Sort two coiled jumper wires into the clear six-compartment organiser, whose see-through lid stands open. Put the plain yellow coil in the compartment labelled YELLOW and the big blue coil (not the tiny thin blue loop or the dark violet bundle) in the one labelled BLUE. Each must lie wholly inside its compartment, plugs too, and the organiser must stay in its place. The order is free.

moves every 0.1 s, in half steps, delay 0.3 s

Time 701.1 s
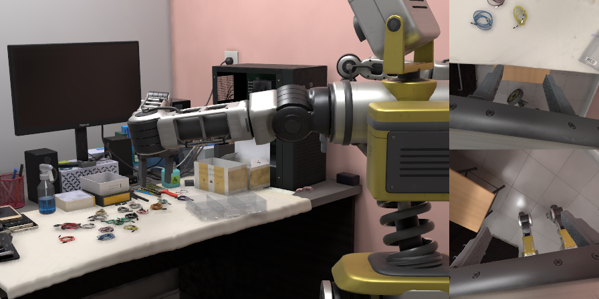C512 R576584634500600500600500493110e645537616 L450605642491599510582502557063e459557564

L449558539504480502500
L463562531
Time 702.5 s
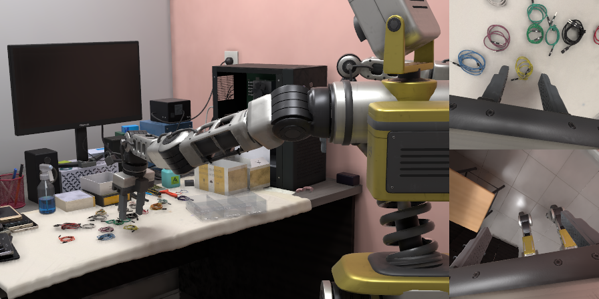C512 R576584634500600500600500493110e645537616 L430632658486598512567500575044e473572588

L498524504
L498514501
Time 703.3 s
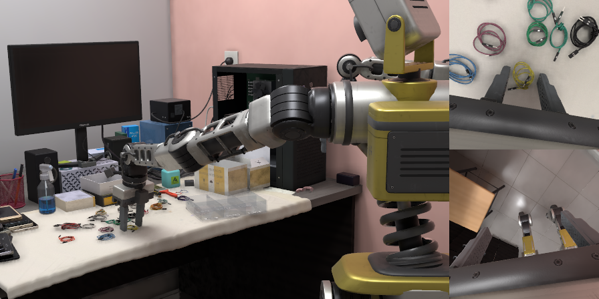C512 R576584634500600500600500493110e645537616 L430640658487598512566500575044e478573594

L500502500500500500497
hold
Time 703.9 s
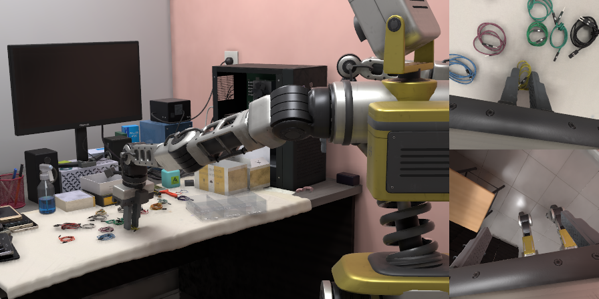C512 R576584634500600500600500493110e645537616 L430640658487598512566500575017e478573594

L508434507
L517418512500502500500
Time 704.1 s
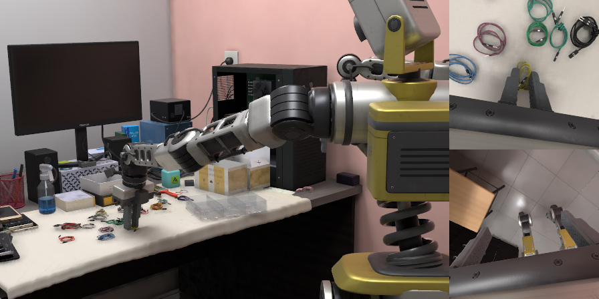C512 R576584634500600500600500493110e645537616 L430640658487598512566500575017e478573594

L532424528503508500500
L550442545505514504500
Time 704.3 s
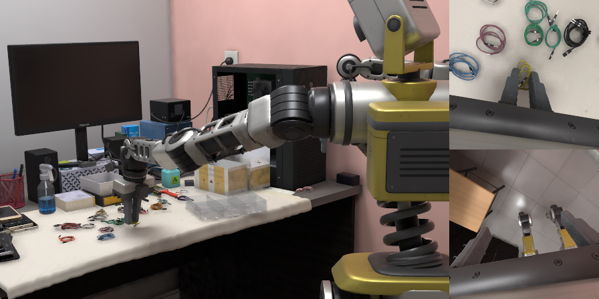C512 R576584634500600500600500493110e645537616 L430636659487598512566500575016e476572593

L567468562509522508500
L577488572512526509500e515508516
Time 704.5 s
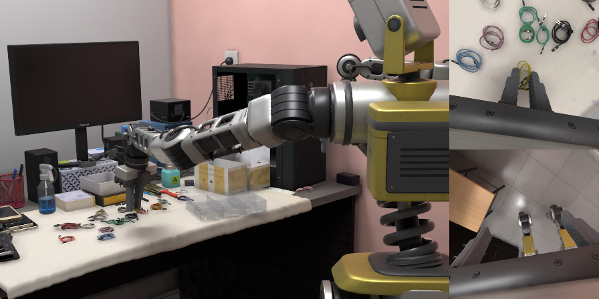C512 R576584634500600500600500493110e645537616 L432627660487598512567500574016e474570591

L583500575513528507500
L582500578513528507500
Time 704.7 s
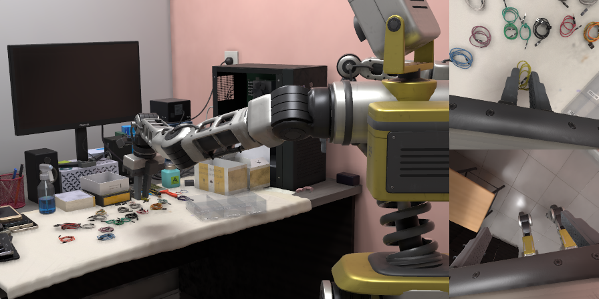C512 R576584634500600500600500493110e645537616 L439620667485598516572500569016e474570591

L584500577512528509500
L583500575512528509500
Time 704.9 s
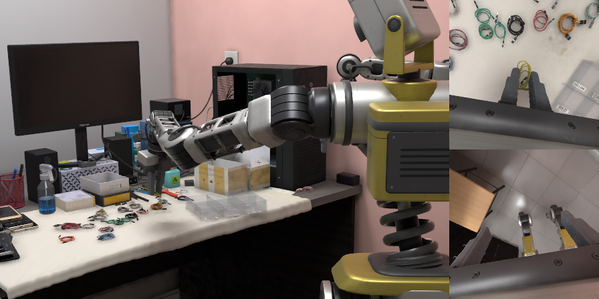C512 R576584634500600500600500493110e645537616 L448619675484596522579499561016e476571593

L577504572510524507500
L569508563509520506500
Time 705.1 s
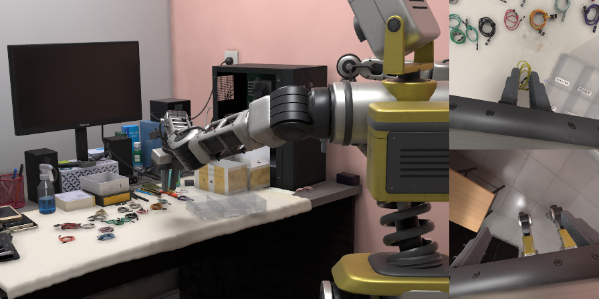C512 R576584634500600500600500493110e645537616 L457619683484595528585499553016e479572596

L554512547
L535514529
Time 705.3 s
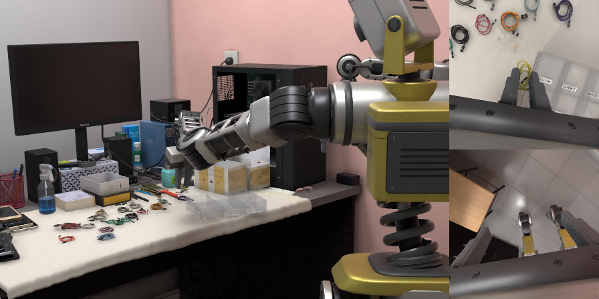C512 R576584634500600500600500493110e645537616 L466619691484593534590500543016e484573600

L515510513
hold
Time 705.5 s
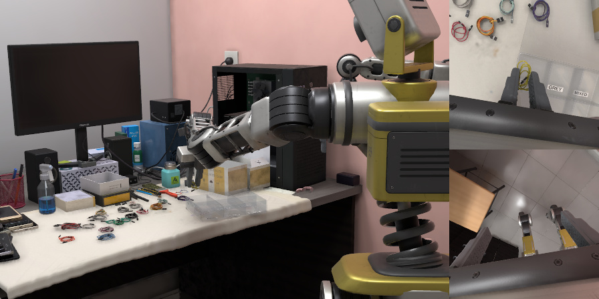C512 R576584634500600500600500493110e645537616 L473620698485592537593500537016e489573605

hold
L500500500
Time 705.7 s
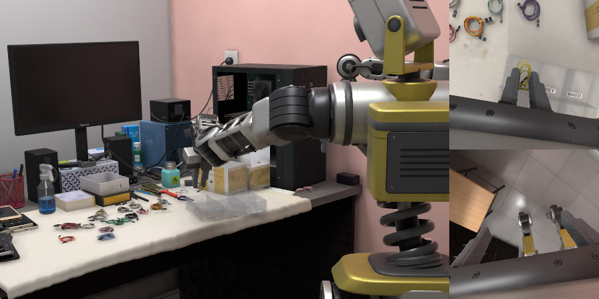C512 R576584634500600500600500493110e645537616 L477622700485591537593500537016e493573608

hold
hold
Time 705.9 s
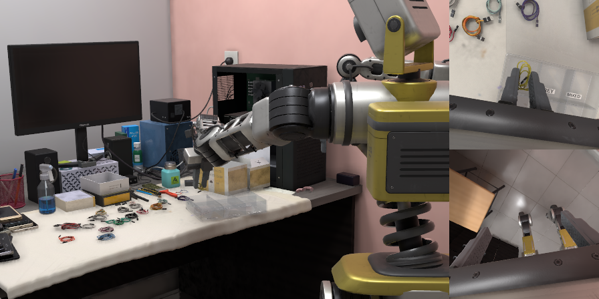C512 R576584634500600500600500493110e645537616 L476622700485591537593500537016e494573608

L500516500
L500534500
L500548500
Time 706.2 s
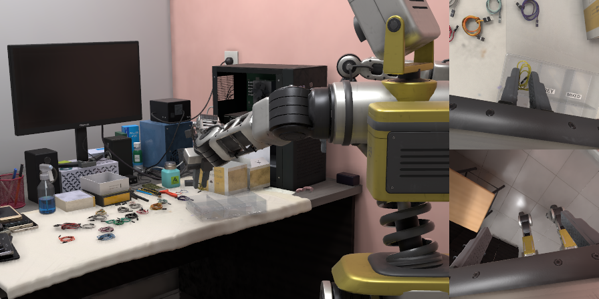C512 R576584634500600500600500493110e645537616 L476622700485591537593500537016e494573608

L498552501
L500546500
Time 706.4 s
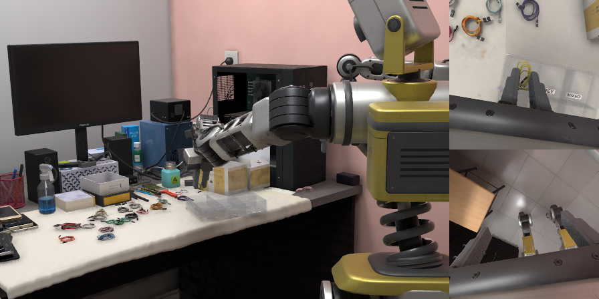C512 R576584634500600500600500493110e645537616 L476623700485591538593500538016e494573608

L500534500
L499526498
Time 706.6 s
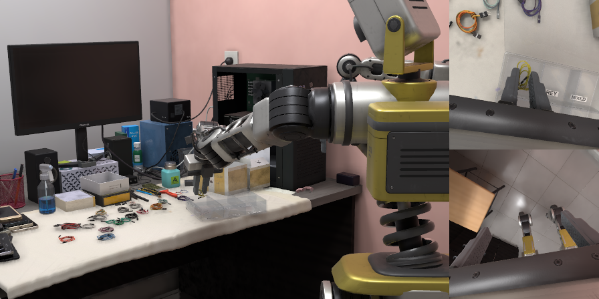C512 R576584634500600500600500493110e645537616 L477627700485591537593500538016e496574609

L500520500500500500511
hold
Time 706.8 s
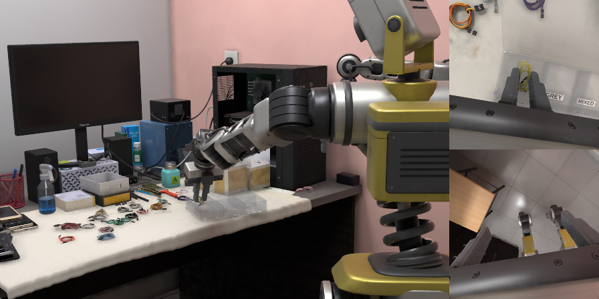C512 R576584634500600500600500493110e645537616 L476634701485591537593500538016e498575609

L500502500
hold
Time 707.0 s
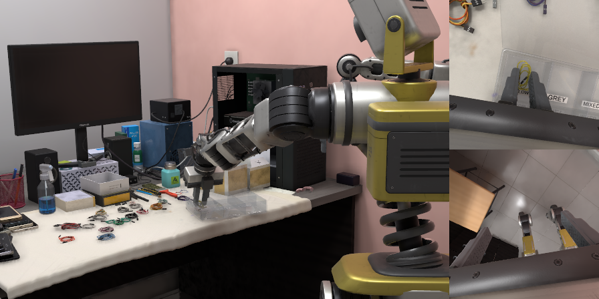C512 R576584634500600500600500493110e645537616 L476636700485591537593500537016e499575610

hold
hold
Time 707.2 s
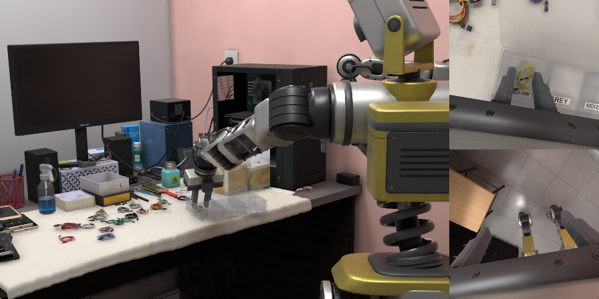C512 R576584634500600500600500493110e645537616 L476638700485592537593500538027e500575610

L500484500
L500464500
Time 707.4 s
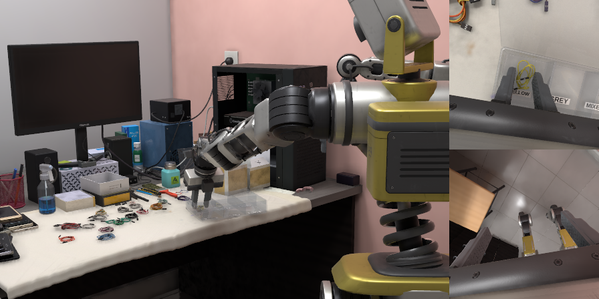C512 R576584634500600500600500493110e645537616 L476638700485591537593500537027e500575610

L498442497
L493430490500500500503
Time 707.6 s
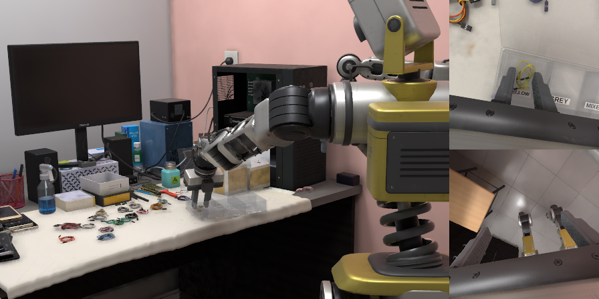C512 R576584634500600500600500493110e645537616 L476638700485591537593500537027e500575610

L473432471499500498500
L454444452496498498507
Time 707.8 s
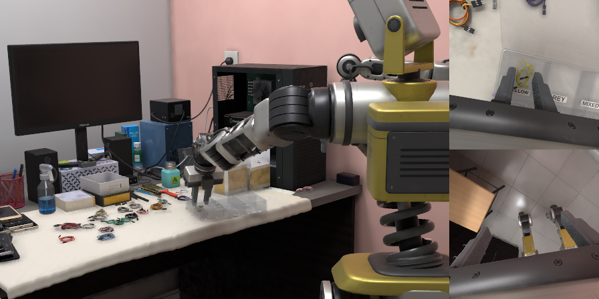C512 R576584634500600500600500493110e645537616 L476634700485591538593500537027e498575609

L439470436493498498500e439492453
L433494428491498494512
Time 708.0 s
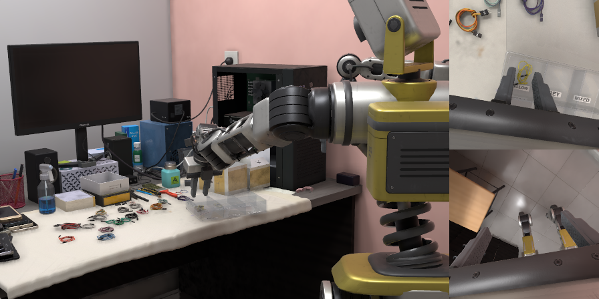C512 R576584634500600500600500493110e645537616 L476626700485591538593500537027e494575607

L429506423491496494500
L429506423491496494506
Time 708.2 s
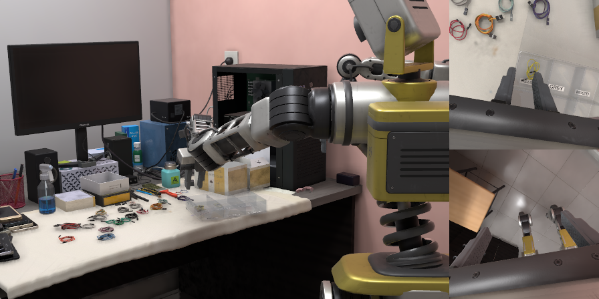C512 R576584634500600500600500493110e645537616 L471620694485592536592500538027e488574603

L427504425489498496500
L427506425489498496505
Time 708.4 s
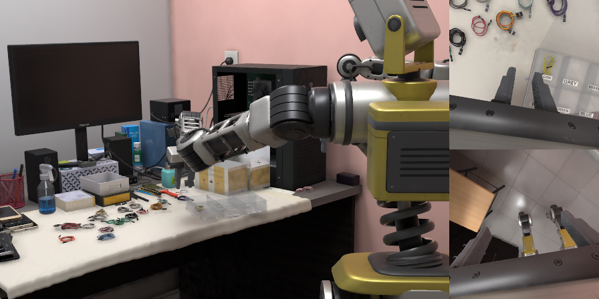C512 R576584634500600500600500493110e645537616 L463619687486593533592500539038e481573597

L429506423492496496500
L430504425492496496505
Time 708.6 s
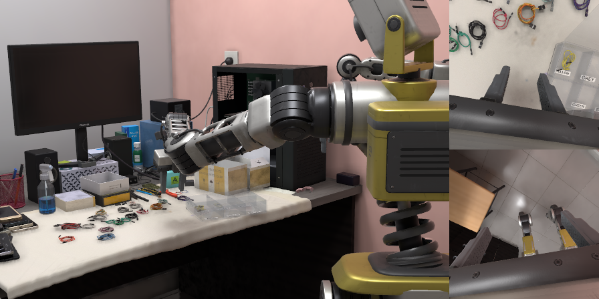C512 R576584634500600500600500493110e645537616 L455620678487595530591500540044e476573591

L430504425489496496500
L429506423489496496505
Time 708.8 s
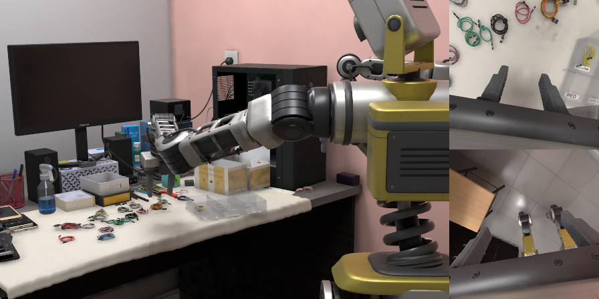C512 R576584634500600500600500493110e645537616 L447620670489596526591500541049e472572586

L429506423492496496500
L430506425492496496504
